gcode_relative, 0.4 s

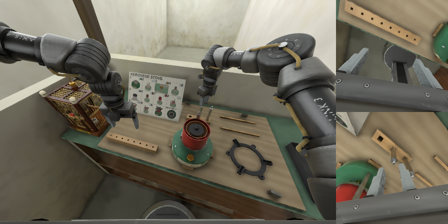R 665 -222 199, 0 0 -100, 58 -81 0, 30. L 441 189 260, 0 0 -100, -8 -100 0, 97. Base. Head 0 45. Camera 132 0 652, 70 0 -71, 0 -100 0

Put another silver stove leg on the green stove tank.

T1 G91 G1 X4.6 Y-3.1 Z-4.6 A0.0 B0.1 C9.6 S30.0
